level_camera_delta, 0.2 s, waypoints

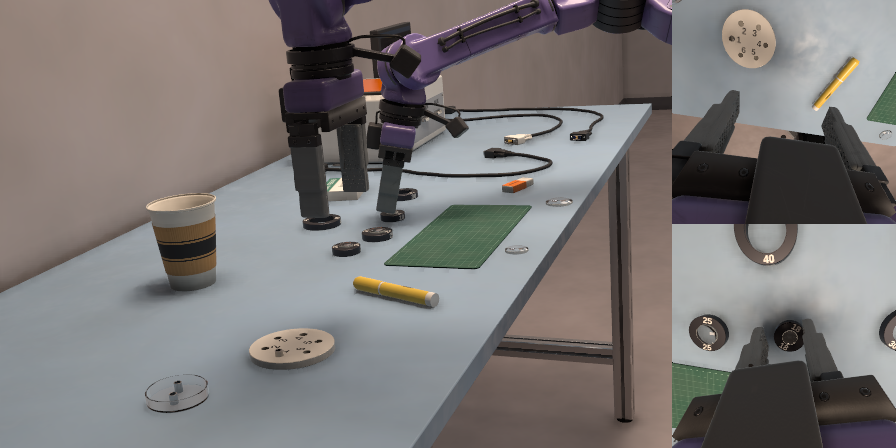R 43 348 1390, -24 97 2, 8 0 100, 41. L -24 225 954, 0 100 0, 41 0 91, 94. Camera 380, -3 26 96, 99 10 0

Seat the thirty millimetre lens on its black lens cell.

R525479460500500500508 L500500500
